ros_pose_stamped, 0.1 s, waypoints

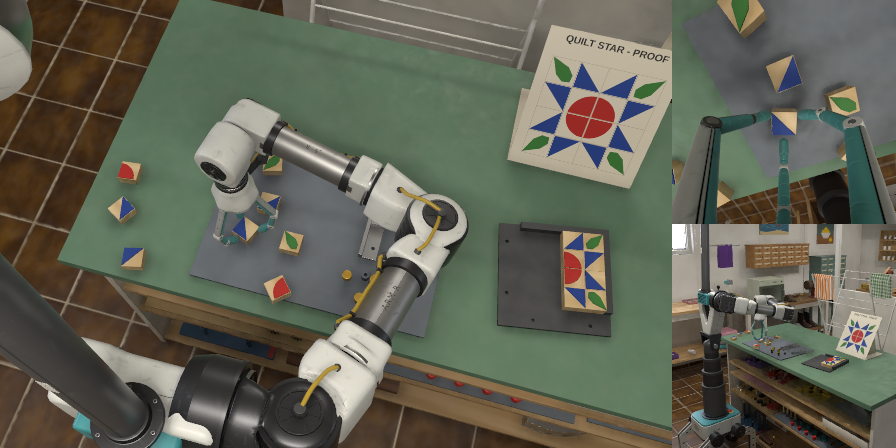R 435 37 38, 0 0 -100, -79 -62 0, 48, tips 0 -29 200, 27 15 200, -27 15 199. Base. Camera -72 -283 1333, 39 10 -91, 25 -97 0
pose: {position: {x: 0.4353, y: 0.0371, z: 0.0377}, orientation: {x: 0.899, y: -0.438, z: -0.001, w: 0.001}}
gripper: {position: 0.0478}
thumb: {thumb_x: 0.0000, thumb_y: -0.0292, thumb_z: 0.1998}
index: {index_x: 0.0270, index_y: 0.0153, index_z: 0.1999}
middle: {middle_x: -0.0267, middle_y: 0.0151, middle_z: 0.1995}
base: {forward: 0.0000, left: 0.0000, turn_left: 0.000}

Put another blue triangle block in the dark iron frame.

pose: {position: {x: 0.4357, y: 0.0369, z: 0.0284}, orientation: {x: 0.899, y: -0.438, z: 0.000, w: 0.000}}
gripper: {position: 0.0250}
thumb: {thumb_x: 0.0000, thumb_y: -0.0151, thumb_z: 0.1966}
index: {index_x: 0.0112, index_y: 0.0044, index_z: 0.1957}
middle: {middle_x: -0.0111, middle_y: 0.0064, middle_z: 0.1960}
base: {forward: 0.0000, left: -0.0003, turn_left: 0.000}
